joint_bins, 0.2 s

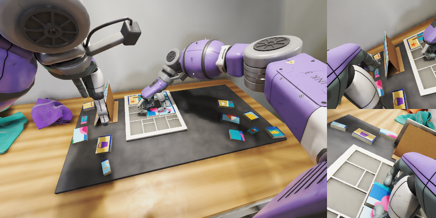R joints -52 139 66 60 146 -67 -69, 584 -204 26, -21 9 -97, 26 96 3, 24, tips 17 20 106, 17 74 107, 6 45 64, -10 42 57. L joints 121 14 -64 113 57 -115 82, 484 -31 206, 0 0 -100, -100 0 0, 96, tips 15 12 123, 21 -106 124, 4 -106 125, -13 -107 122. Torso joints 313. Base. Head -28 40. Camera 191 -40 404, 67 -37 -64, -48 -88 0

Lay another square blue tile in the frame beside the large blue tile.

128 128 128 128 128 128 128 23 128 128 128 128 128 128 128 128 128 128 128 128 128 128 128 128 128 128 128 255 128 128 128 128 128 128 128 128 128 128 128 128 128 128 128 128 128 128
